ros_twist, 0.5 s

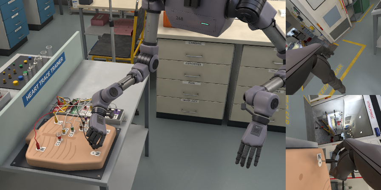R 600 -187 97, 67 -14 -73, 46 85 25, 1, tips 14 33 109, 22 54 110, 5 45 63, -12 43 56, -28 40 51. L 328 383 140, 0 0 -100, -100 0 0, 96, tips 15 12 123, 26 -105 124, 5 -106 125, -16 -106 122, -40 -102 103. Base. Camera 1319 561 1044, -69 -46 -56, -55 83 -1

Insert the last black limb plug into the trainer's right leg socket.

right_twist: {linear: {x: 0.023, y: -0.003, z: -0.021}, angular: {x: -0.02, y: 0.01, z: -0.02}}
right_gripper: {position: 0.000}
right_thumb: {thumb_x: 0.000, thumb_y: 0.000, thumb_z: 0.000}
right_index: {index_x: 0.000, index_y: 0.000, index_z: 0.000}
right_middle: {middle_x: 0.000, middle_y: 0.000, middle_z: 0.000}
right_ring: {ring_x: 0.000, ring_y: 0.000, ring_z: 0.000}
right_little: {little_x: 0.000, little_y: 0.000, little_z: 0.000}
left_twist: {linear: {x: 0.000, y: 0.000, z: 0.000}, angular: {x: 0.00, y: 0.00, z: 0.00}}
left_gripper: {position: 0.096}
left_thumb: {thumb_x: 0.000, thumb_y: 0.000, thumb_z: 0.000}
left_index: {index_x: 0.000, index_y: 0.000, index_z: 0.000}
left_middle: {middle_x: 0.000, middle_y: 0.000, middle_z: 0.000}
left_ring: {ring_x: 0.000, ring_y: 0.000, ring_z: 0.000}
left_little: {little_x: 0.000, little_y: 0.000, little_z: 0.000}
cmd_vel: {linear: {x: 0.000, y: 0.000}, angular: {z: 0.000}}
